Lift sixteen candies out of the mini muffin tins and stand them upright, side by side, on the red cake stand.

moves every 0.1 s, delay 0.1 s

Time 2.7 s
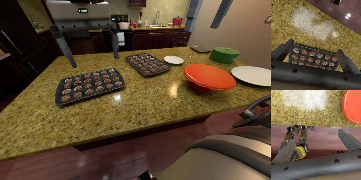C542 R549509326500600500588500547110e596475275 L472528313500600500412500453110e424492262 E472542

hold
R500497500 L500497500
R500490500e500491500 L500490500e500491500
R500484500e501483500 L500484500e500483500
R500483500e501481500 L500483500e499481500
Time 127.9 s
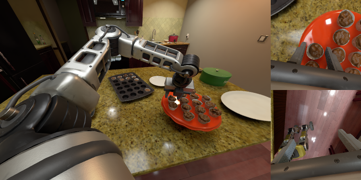C535 R608512201500600500565500424110e569478144 L550577341508593536597501476050e477510340 E549535

L500497501
L499489502
L496480505
L488475514
L479477524e471495501
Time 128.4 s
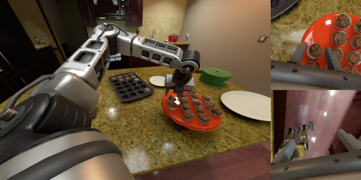C535 R608512201500600500565500424110e569478144 L549572342509593536597500476050e475508339 E549535

L472486533e464501502
L467497539501500500500e463508502
L466504541
L466507541501500500500
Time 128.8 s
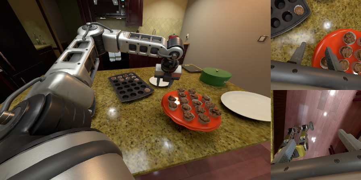C535 R608512201500600500565500424110e569478144 L537566356509593537597500476050e461509340 E549535

L466509541502500500500
L466510540
L466511540502500500500
L466511540
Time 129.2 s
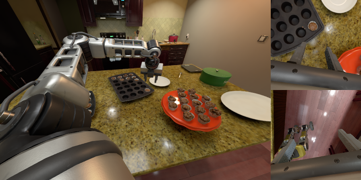C535 R608512201500600500565500424110e569478144 L522570374509592538597500476050e446517339 E549535

L466511540502500499500e479510494
L467511540502500499500
L467511540502499500500
L466512540502499500500
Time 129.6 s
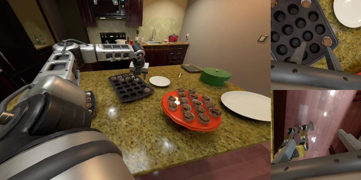C535 R608512201500600500565500424110e569478144 L507575392510591541597500476050e437522337 E549535

L466512540502500500500
L467512540502500500500
L467513540502500500500
L467514540502500499500
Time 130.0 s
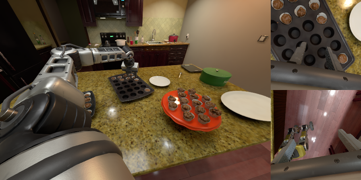C535 R608512201500600500565500424110e569478144 L492580409510590543597500477050e435525336 E549535

L467514539502500499500
L468515538502500500500e517501507
L471515535
L476515531
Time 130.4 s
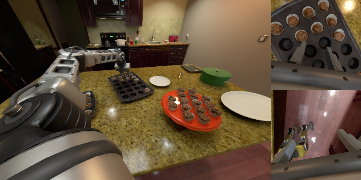C535 R608512201500600500565500424110e569478144 L477587427511589545597500477050e439527339 E549535

L483515522
L491513513
L497507506
hold
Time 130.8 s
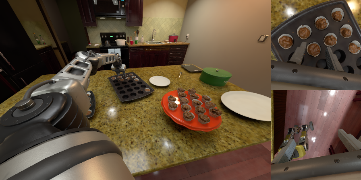C535 R608512201500600500565500424110e569478144 L469593437511589545597500476050e450532342 E549535

hold
hold
L500513500
L500524499
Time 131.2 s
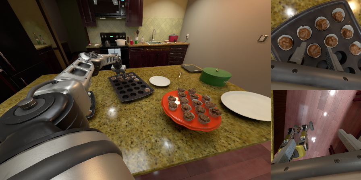C535 R608512201500600500565500424110e569478144 L469593437511588545597500476050e451532342 E549535

L501519499
L500508500500500499497
L500503500
L501502500501500500497
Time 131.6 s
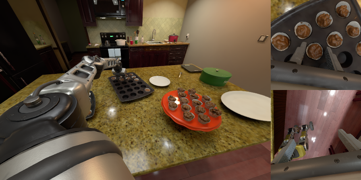C535 R608512201500600500565500424110e569478144 L469601437511588545597500477047e453536342 E549535

L501501500
L500501500500500500497
hold
hold
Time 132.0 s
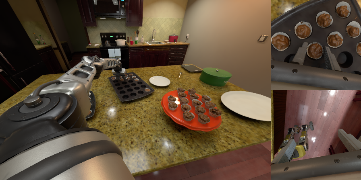C535 R608512201500600500565500424110e569478144 L469601437511588546597500477042e452536342 E549535

L500494500
L500485499
L502473497500500500497
L507466493500500500496
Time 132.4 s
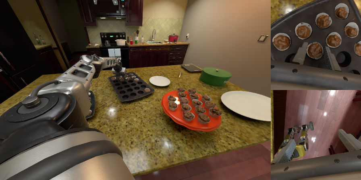C535 R608512201500600500565500424110e569478144 L469598437511588546597500477042e450534342 E549535

L518469483500500500508
L527475473
L532479467
L535481464
